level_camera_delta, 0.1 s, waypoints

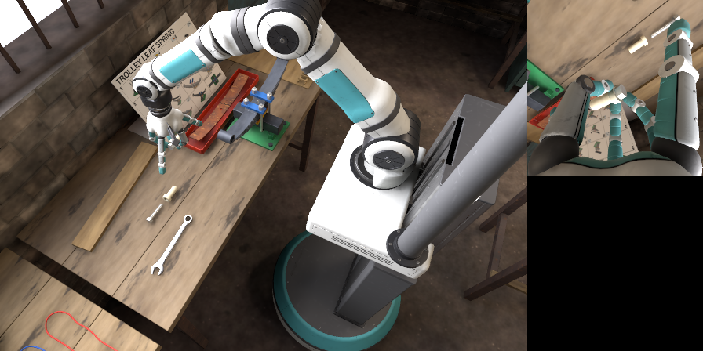R -280 871 666, 0 100 1, -89 0 45, 22, tips 0 -19 146, 100 -32 140, 12 16 146, -10 15 146, -100 -33 140. Base. Camera 1923, 0 85 53, 100 0 0

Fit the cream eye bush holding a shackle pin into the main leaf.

R526461523500489500486t500514492i500500500m493489493r507490494l500500500 B501500500
